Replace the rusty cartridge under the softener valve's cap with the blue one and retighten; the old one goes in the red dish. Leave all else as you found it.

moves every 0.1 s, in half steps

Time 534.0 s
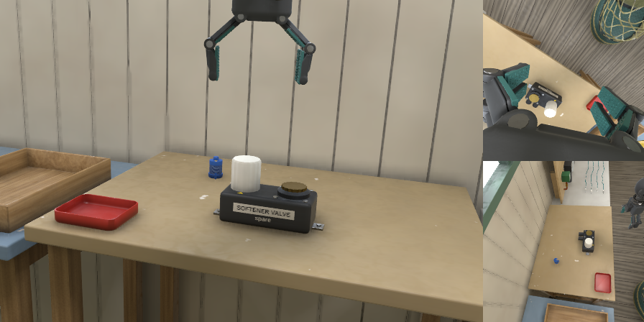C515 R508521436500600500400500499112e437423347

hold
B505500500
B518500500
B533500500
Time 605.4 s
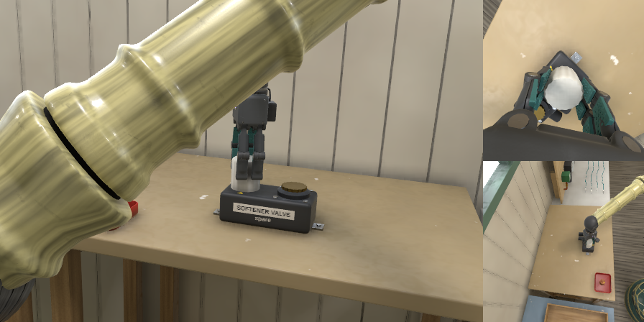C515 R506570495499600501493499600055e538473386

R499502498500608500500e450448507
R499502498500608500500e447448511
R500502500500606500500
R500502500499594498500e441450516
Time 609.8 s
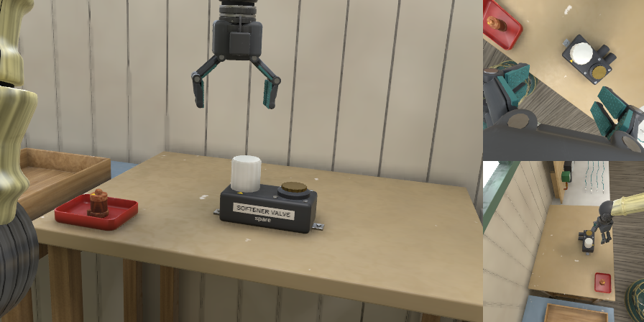C515 R499537479500600500599500515112e451426382

hold
hold
hold
hold
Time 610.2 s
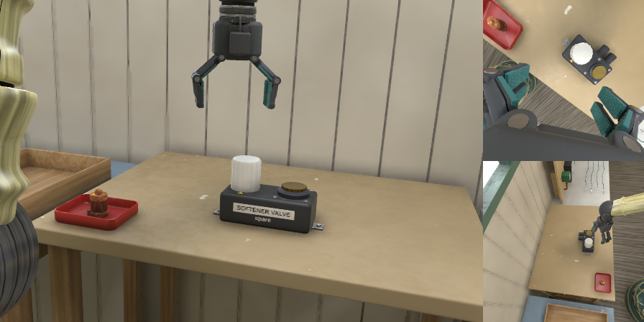C515 R499537479500600500599500515112e451426382

done
